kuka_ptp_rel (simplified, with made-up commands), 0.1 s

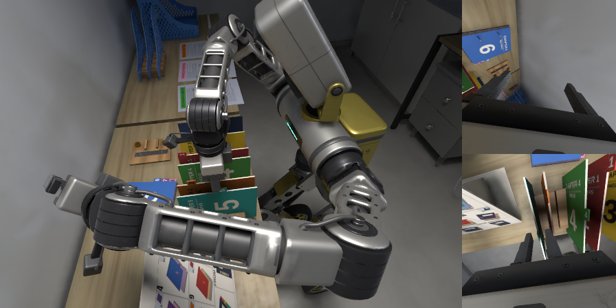R joints 139 -7 -110 76 -36 82 77, 355 103 201, 0 0 -100, -11 -99 0, 26. L joints -43 140 52 72 -19 47 -105, 600 164 331, 53 -69 -49, 64 -6 77, 110. Torso joints 241. Base. Camera 382 503 728, -12 -67 -74, -97 23 -5

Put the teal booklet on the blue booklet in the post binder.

R: PTP_REL {A1 0.04, A2 -0.03, A3 0.05, A4 0.25, A5 0.01, A6 -0.19, A7 0.20}
